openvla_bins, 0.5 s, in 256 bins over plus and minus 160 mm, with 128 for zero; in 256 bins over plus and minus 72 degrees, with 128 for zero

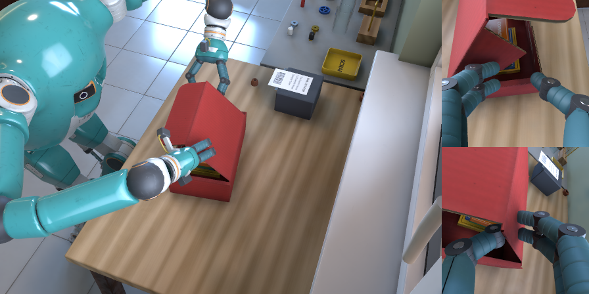R -43 8 1084, 43 -24 87, 79 -38 -49, 0, tips 0 -9 144, 12 8 144, -12 8 144. L -42 -142 1247, -16 99 5, -94 -17 30, 36, tips 0 27 146, 12 -26 147, -12 -26 147. Base. Camera 1000, 0 -63 -78

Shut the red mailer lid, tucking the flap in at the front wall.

123 130 134 124 130 120 0 128 129 127 128 129 128 128 129 129 126 132 136 128 127 129 76 128 128 128 128 128 128 128 128 128 128 128 128
